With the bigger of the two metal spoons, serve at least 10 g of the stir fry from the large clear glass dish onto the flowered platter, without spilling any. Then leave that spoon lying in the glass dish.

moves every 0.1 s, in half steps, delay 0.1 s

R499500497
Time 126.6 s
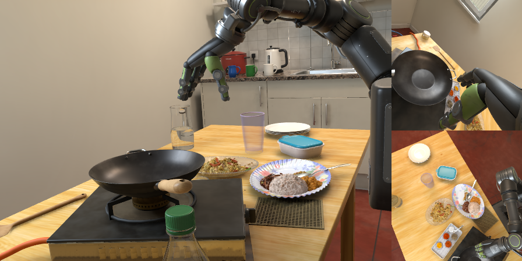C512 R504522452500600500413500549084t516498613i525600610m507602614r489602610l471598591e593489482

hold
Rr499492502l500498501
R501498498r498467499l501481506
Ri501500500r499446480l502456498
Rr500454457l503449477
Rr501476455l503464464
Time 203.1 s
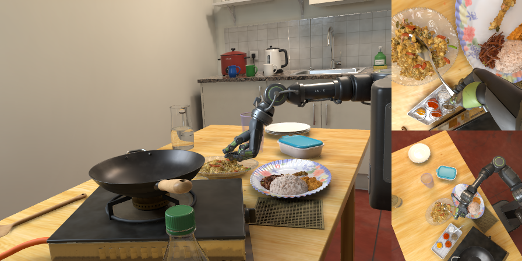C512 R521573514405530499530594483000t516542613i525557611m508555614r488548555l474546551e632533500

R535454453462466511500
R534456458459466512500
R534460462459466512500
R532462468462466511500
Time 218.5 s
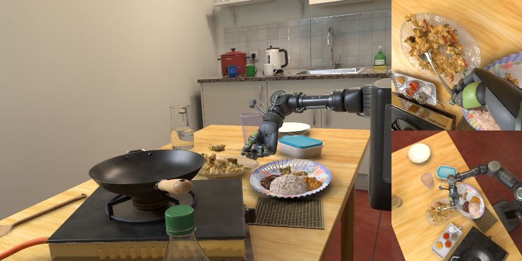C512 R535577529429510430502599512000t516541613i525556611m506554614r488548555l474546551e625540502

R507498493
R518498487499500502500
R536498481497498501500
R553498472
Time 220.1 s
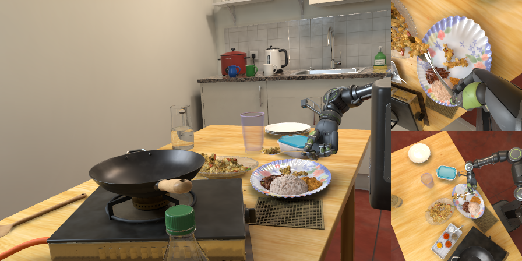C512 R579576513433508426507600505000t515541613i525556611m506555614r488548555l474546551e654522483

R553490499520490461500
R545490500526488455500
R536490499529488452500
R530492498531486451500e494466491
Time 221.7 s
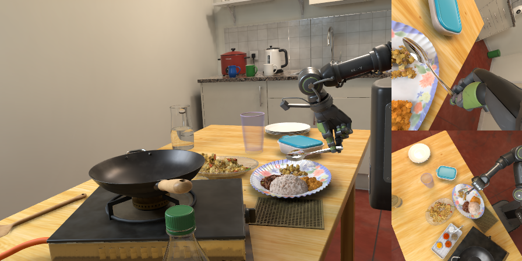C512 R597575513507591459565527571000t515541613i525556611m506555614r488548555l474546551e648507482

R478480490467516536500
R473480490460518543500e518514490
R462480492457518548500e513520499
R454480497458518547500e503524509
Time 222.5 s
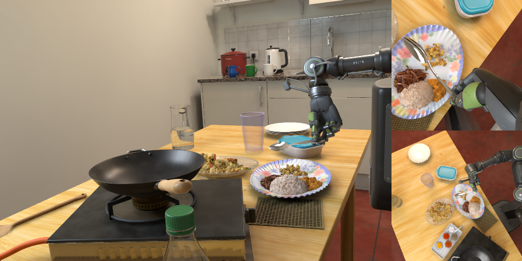C512 R582567511458555428549581533000t515541613i525556611m506555614r488548555l474546551e650515485

R441488510478510524500e481544530
R461492506486508515500e484532521
R480496501493504507500
hold
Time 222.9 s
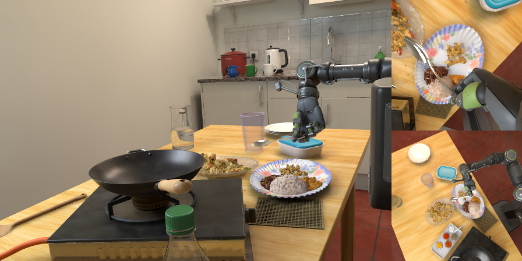C512 R570565513446535424537592516000t515541613i525556611m506555614r488548555l474546551e645523491

hold
hold
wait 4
R492498495494502498500
R480494490486504496500
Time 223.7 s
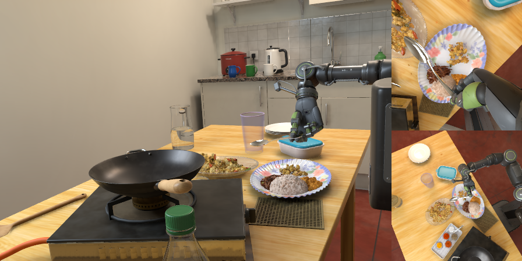C512 R569564513445533424536592515000t515541613i525556611m506555614r488548555l474546551e645524492

R462490485475506491500
R447484483464508489500
R435482482456508486500
R431482482453510484500
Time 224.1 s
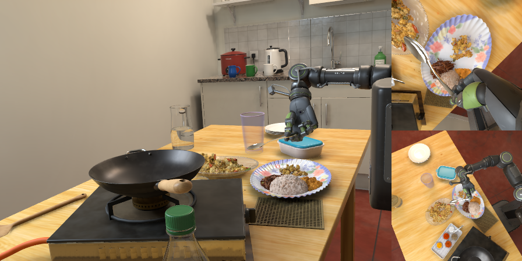C512 R563563511443525421541591500000t515541613i525556611m506555614r488548555l474546551e639529496

R433488486455508485500
R437494491458508487500e430534524
R449506498469506492500e443522515
R462520504483506496500e457514511
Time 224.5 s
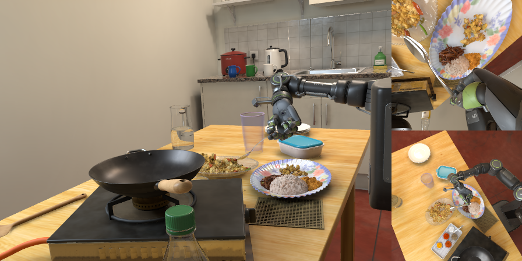C512 R550560508441507420549583471000t515541613i525556611m506555614r488548555l474546551e625539502

R473534509e471516505
R481540511
R484542514505500503500
R486540515506500506500
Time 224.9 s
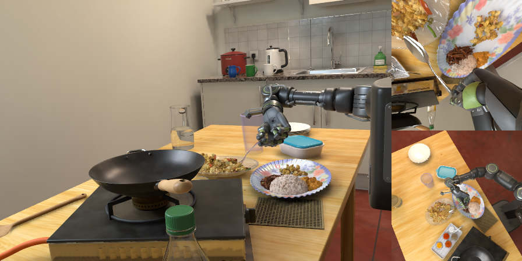C512 R544565510439502421549579464000t515541613i525555611m506555614r488548555l474546551e618542504

R483536515510500511500
R483534515513500513500
R480532516516500515500
R479530518518500516500
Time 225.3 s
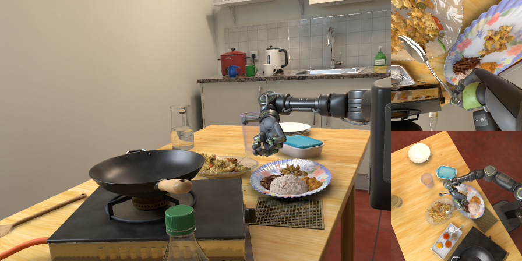C512 R541573513439502421545584468000t515541613i525555611m506556614r488548555l474546551e615544504

R477526521520500517500t504516494m500492496
R476524523520500517500
R480520520520502520500
R484514514522500521500
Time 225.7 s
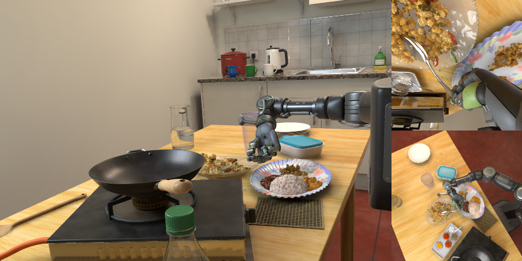C512 R537578517439505421535591479000t515541613i525555611m508555614r488548555l474546551e613545504

R491508506524500525500t503517494m498494497
R497502501528500527500
R502498497528500527500
R503492495526500526500
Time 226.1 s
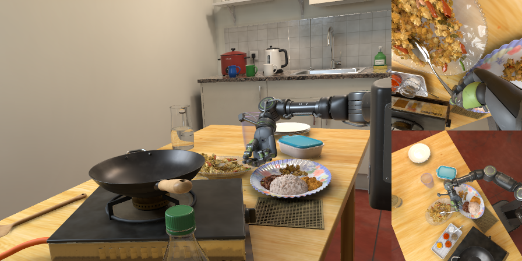C512 R535581520438507422520598493000t515541613i525555611m507555614r488548555l474546551e617544503

R508486491521500523500
R510482488517500518500
R512482489511500512500
R509486489
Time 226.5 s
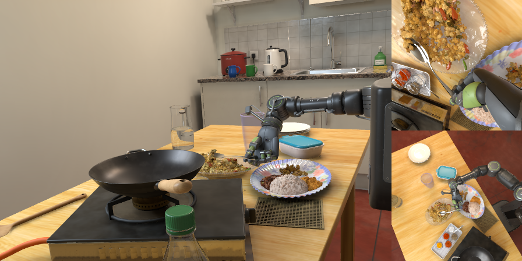C512 R536579518437509423505600507000t515541613i525555611m507555614r488548555l474546551e626540502

R504492493503500502500
hold
hold
hold
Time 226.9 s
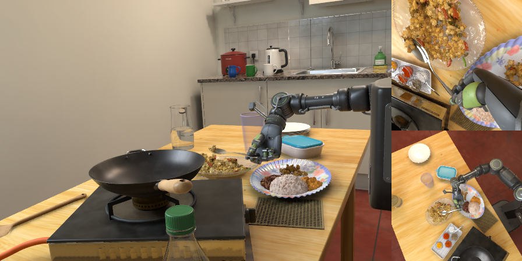C512 R537577517437509423502599511000t515541613i525555611m507555614r488548555l474546551e629538501

hold
hold
hold
hold
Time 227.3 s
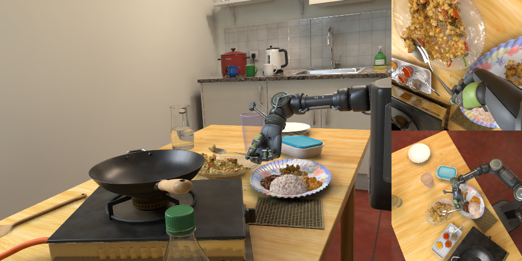C512 R537577517437509423502599511000t515541613i525555611m507555614r488548555l474546551e629538501

hold
R504492493496500495500
R506484490489498488500
R512472484478498479500
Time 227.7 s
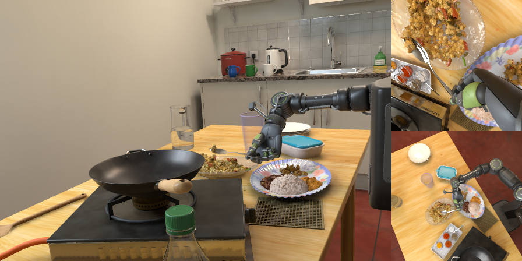C512 R538577517437509423504600509000t515541613i525555611m507555614r488548555l474546551e629538501

R513464480471498472500
R514458478465498466500
R511458479464498463500
R509460482463498462500
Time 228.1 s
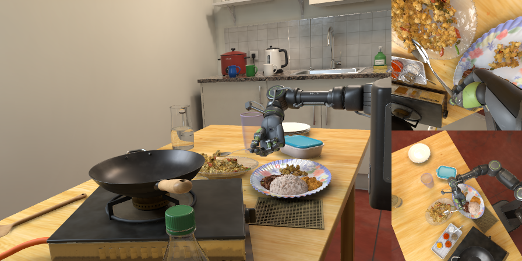C512 R540570514439506421523597490000t515541613i525555611m507555614r488548555l474546551e625539502

R507462485463498465500
R501470491466498468500
R497482498472498473500
R489504502483498482500
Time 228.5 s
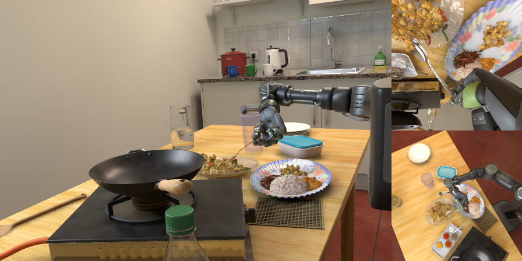C512 R541564512441502420544584469000t515541613i525555611m507555614r488548555l474546551e617541504

R486524507491498492500
R482538513
R481542514502500504500
R480540516507500507500
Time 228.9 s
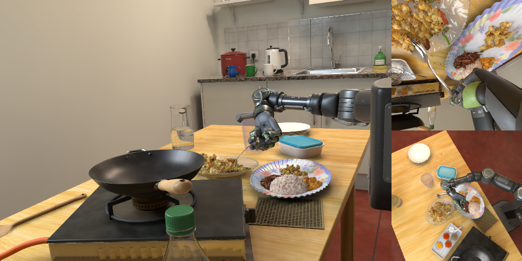C512 R539568514442500419549580465000t515541613i525555611m507555614r488548555l474546551e609544504

R479536518512500510500
R477530521515500514500t504517494i499494498m499492497
R476526523516500515500
R474522522516500515500
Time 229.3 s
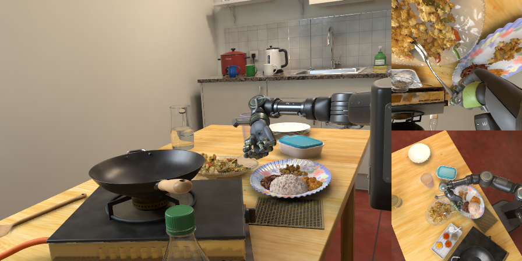C512 R534575518442501419543585471000t515541613i525555611m507556614r488548555l474546551e603545504

R474520522516502515500
R475518520517502518500
R479514518519500519500
R488508511523500524500
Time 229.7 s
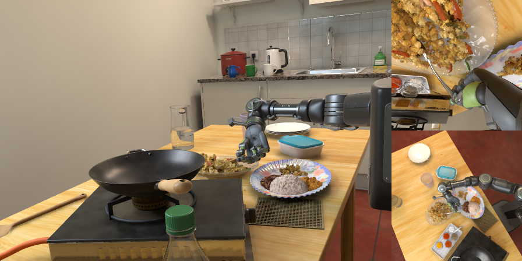C512 R530580522441503419533592480000t515541613i525555611m506555614r488548555l474546551e599546503

R495502504526500526500
R501498498527500529500
R503494495528500527500
R508488491523500524500
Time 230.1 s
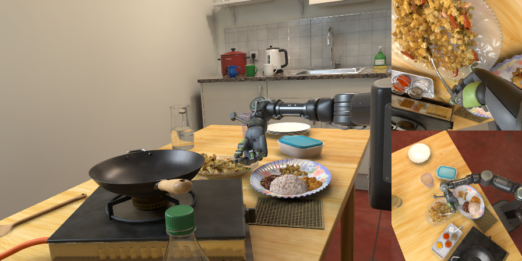C512 R529581523441506420517599495000t516541614i525556611m506554614r488548555l474546551e606546504

R511482486517500518500
R513480487511500512500
R509484489507500507500
R504490493
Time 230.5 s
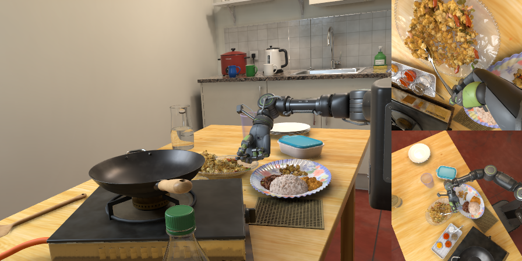C512 R530578521440508421505600506000t516541614i525556611m506554614r488548555l474546551e616544504

hold
hold
R501498498
hold
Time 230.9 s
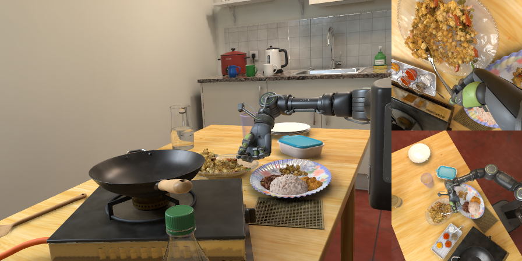C512 R531577521440508421505600507000t516541614i525556611m506554614r488548555l474546551e618543503

hold
hold
hold
hold
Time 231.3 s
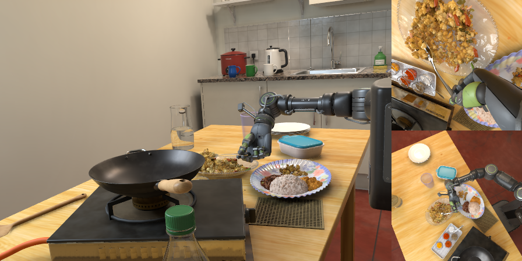C512 R531577521440508421505600507000t516541614i525556611m506554614r488548555l474546551e618543503

hold
hold
hold
hold
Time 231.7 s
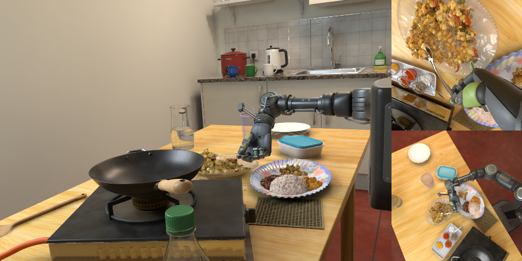C512 R531577521440508421505600507000t516541614i525556611m506554614r488548555l474546551e618543503

hold
hold
Rt502518493
hold
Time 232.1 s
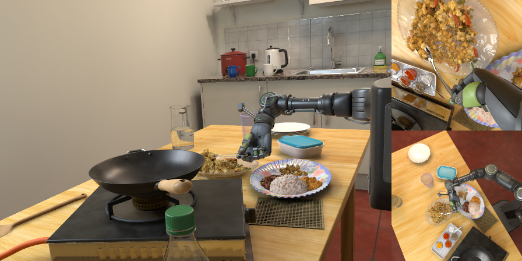C512 R531577521440508421505600507000t516541614i525556611m506554614r488548555l474546551e618543503

hold
hold
hold
hold
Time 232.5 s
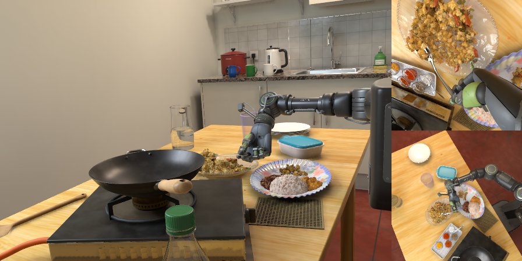C512 R531577521440508421505600507000t516541613i525556611m506554614r488548555l474546551e618543503

hold
hold
hold
hold
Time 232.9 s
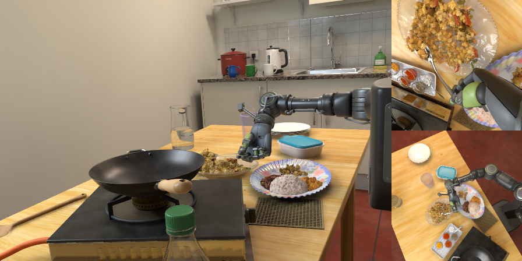C512 R531577521440508421505600507000t516541613i525556611m506554614r488548555l474546551e618543503

hold
R508498495
R518498495
R536498492
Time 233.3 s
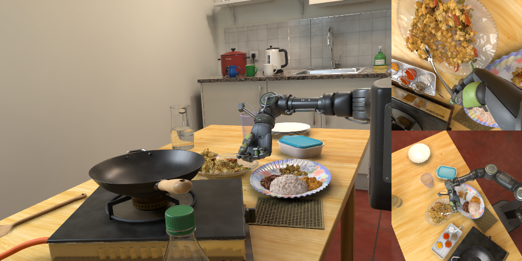C512 R532577521440508421505600507000t516541613i525556611m506554614r488548555l474546551e618543503

R553498489499500502500
R566498486
R575498484499500502500
R579498484499500502500
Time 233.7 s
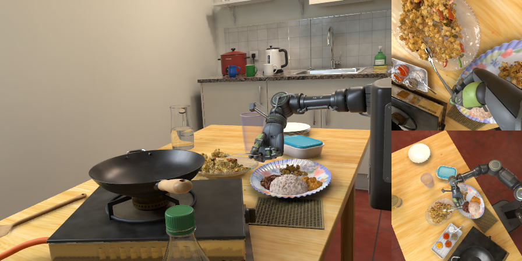C512 R542577519440507421504600506000t516541613i525556611m506554614r488548555l474546551e627539502

R580500483
R580498483498498503500
R580498483
R580498483497498501500e541456469
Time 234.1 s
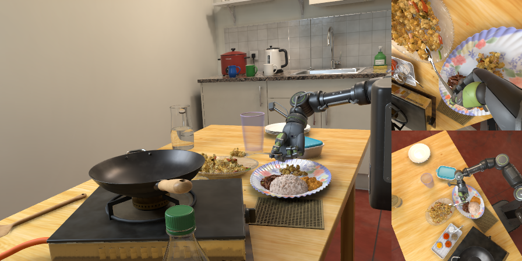C512 R557577516439506421503600505000t516541613i525556611m506554614r488548555l474546551e639532497

R579498484e537458469
R578498486498500496500
R580496487
R577496488499498494500
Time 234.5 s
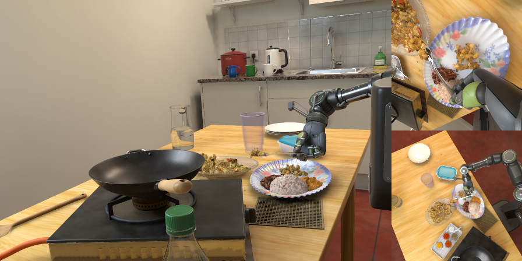C512 R572577514439505421504600503000t516541613i525556611m506554614r488548555l474546551e646524491

R574494488501496491500
R568494494506496483500
R563492498512494477500e520484472
R555490500519492467500
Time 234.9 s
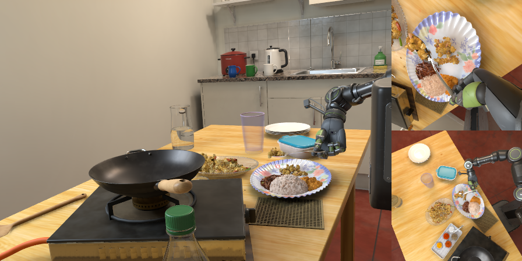C512 R586576512441511420511599506000t516541613i525556611m506554614r488548555l474546551e652520485

R548490502524490459500
R541490503527490453500
R534492503529490452500
R525492502530488453500e491466492
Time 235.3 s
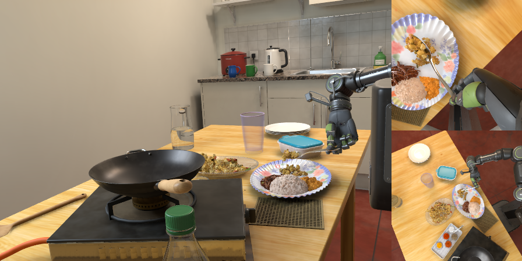C512 R595575513450534420532593520000t516541613i525556611m506554614r488548555l474546551e654516481

R516494501534486455500
R508496498537484453500t501517493
R501496498539482454500
R498498496539482454500e478476508
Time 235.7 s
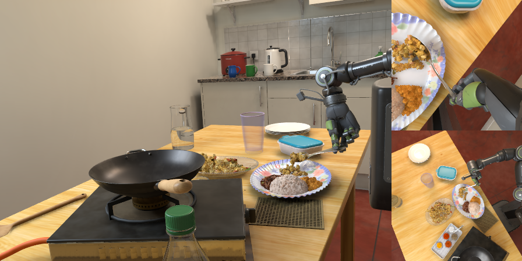C512 R600575513476567429558569545000t515541613i525556611m506554614r488548555l474546551e652510479

R495498497540482457500
R496500495536484459500
R495498497530486467500
R498496496522490476500
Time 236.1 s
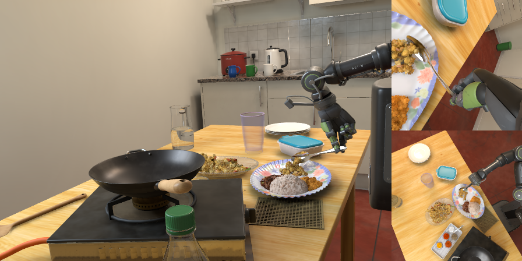C512 R600576513504585447566537565000t515541613i525556611m506554614r488548555l474546551e648506481

R498492496514494485500
R494490494501500498500e496494500
R487486494490506512500
R483484494477510525500
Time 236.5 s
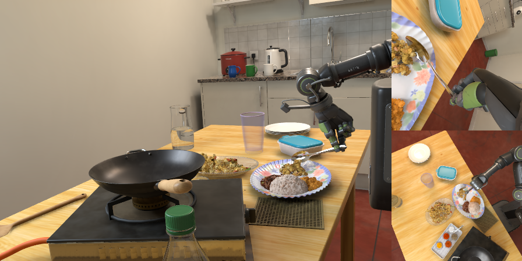C512 R600575513512588454567528569000t515541613i525555611m506554614r488548555l474546551e646506483

R478482490467514536500
R473482490463516543500
R468480491459518545500e514520500
R457480496460518543500e505522510
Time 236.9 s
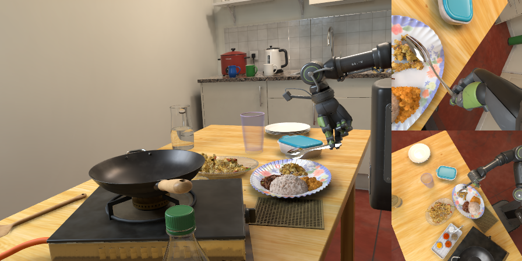C512 R595571511488576436563556555000t515541613i525556611m506554614r488548555l474546551e649508482

R445482500461518542500e495528523
R429486507465516537500e483540537
R419486512467514533500e474548545
R420486513472512529500e471554545
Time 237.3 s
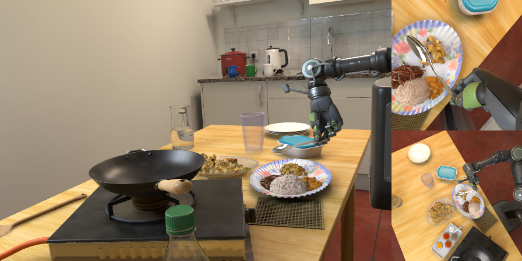C512 R583567511463552423549581531000t515541613i525556611m506554614r488548555l474546551e648514485

R428488513477510525500e472558539
R445490508483508520500e480548528
R465494503488504511500
R483496501494502506500
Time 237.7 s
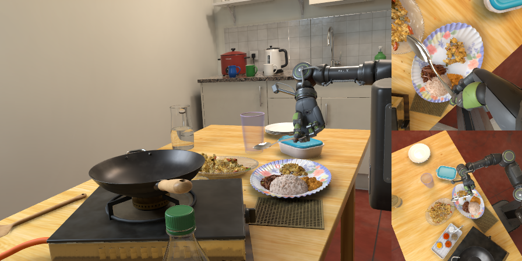C512 R571565513452533419538591515000t515541613i525556611m506554614r488548555l474546551e643524493

hold
R498498499t503518493m500493496
hold
hold
R488500497503506499500m499494497
